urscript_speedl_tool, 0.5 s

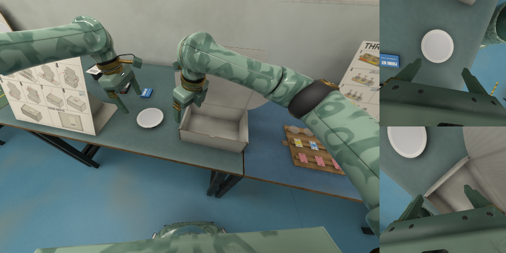R -4 345 332, -10 99 7, 68 1 73, 100. L -222 337 381, 14 99 -5, -20 -2 -98, 100. Base. Camera 468, 0 80 60, 100 0 0

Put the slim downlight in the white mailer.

speedl(in_tool([0.180, -0.088, 0.068, 0.03, 0.05, -0.42]), a=5) # right
rq_move(23) # right
speedl(in_tool([-0.038, -0.076, 0.041, -0.05, 0.04, 0.46]), a=5) # left
rq_move(24) # left
set_base([0.000, 0.000, 0.000])
